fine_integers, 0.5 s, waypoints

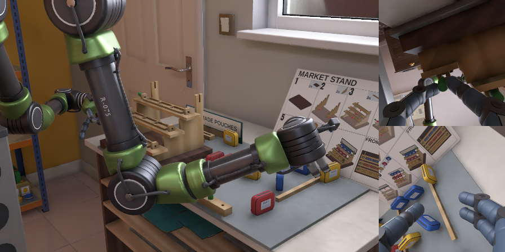R 477 -515 1010, 73 1 -68, -48 -70 -53, 45, tips 0 -32 146, 12 30 147, -12 30 147. L 487 258 950, -23 -91 -35, 85 -36 38, 52, tips 0 14 146, 12 -103 128, -12 -9 146. Base. Camera -421 -873 1419, 73 60 -33, 63 -78 -3
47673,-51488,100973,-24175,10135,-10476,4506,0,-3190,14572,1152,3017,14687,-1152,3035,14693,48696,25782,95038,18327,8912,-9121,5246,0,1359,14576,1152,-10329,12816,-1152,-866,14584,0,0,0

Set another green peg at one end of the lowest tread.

47653,-51495,100986,-24166,10138,-10472,4469,0,-3166,14568,1151,2983,14681,-1152,3024,14699,48336,24726,95046,18106,9459,-8516,3747,0,205,14118,1151,-10357,12790,-1152,996,13627,-1,-7,-6
